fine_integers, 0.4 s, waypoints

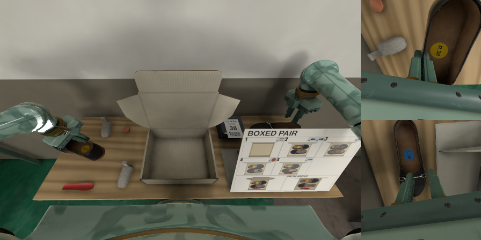R 475 -512 938, -18 -19 -96, -97 -13 21, 27. L 387 425 896, 17 -7 -98, -89 42 -19, 3. Base. Head 0 53. Camera 136 0 1376, 60 0 -80, 0 -100 0
47453,-51249,93769,21811,-18751,-234,2749,38663,42499,89593,-16212,25528,-2313,291,0,0,0,0,9314

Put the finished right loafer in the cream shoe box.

47447,-51235,93757,21812,-18753,-235,2749,34939,42735,96095,-9903,29986,-1256,0,-2,-3,-1,-2,9314
